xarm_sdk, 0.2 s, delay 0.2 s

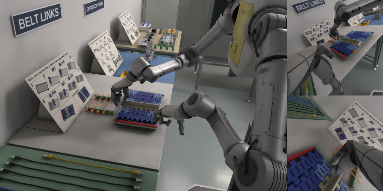R 609 -91 73, -1 1 -100, 93 36 -1, 5, tips 16 35 135, 17 66 135, 7 47 80, -11 44 71. L 333 106 125, 0 -26 -97, -93 36 -10, 104, tips 9 10 133, 26 -110 135, 7 -113 135, -11 -44 71. Base. Camera 330 960 729, 13 -87 -48, -98 -18 6
right.set_servo_cartesian([609.0, -91.4, 72.7, -179.4, -0.6, 111.0])
right.set_gripper_position(43)
right.move_thumb(16.0, 35.1, 134.5)
right.move_index(16.6, 65.9, 135.5)
right.move_middle(7.1, 47.2, 80.1)
right.move_ring(-10.9, 43.5, 71.2)
left.set_servo_cartesian([333.2, 106.0, 125.4, -174.2, -13.8, -112.4])
left.set_gripper_position(850)
left.move_thumb(8.7, 10.3, 132.9)
left.move_index(25.5, -110.5, 135.5)
left.move_middle(7.2, -112.7, 135.3)
left.move_ring(-10.9, -43.6, 71.1)
base.move(0.0, 0.0, 0.0)

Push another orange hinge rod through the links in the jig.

right.set_servo_cartesian([678.9, -127.9, 64.7, -180.1, -0.1, 90.9])
right.set_gripper_position(41)
right.move_thumb(15.9, 35.0, 134.6)
right.move_index(16.5, 65.9, 135.4)
right.move_middle(7.1, 46.8, 79.8)
right.move_ring(-10.9, 43.3, 71.3)
left.set_servo_cartesian([333.2, 106.2, 125.1, -174.2, -13.8, -112.4])
left.move_thumb(9.1, 10.6, 133.3)
left.move_index(25.7, -112.6, 135.3)
left.move_middle(7.2, -112.9, 135.3)
left.move_ring(-10.8, -43.5, 71.0)
base.move(-0.2, 0.2, 0.0)
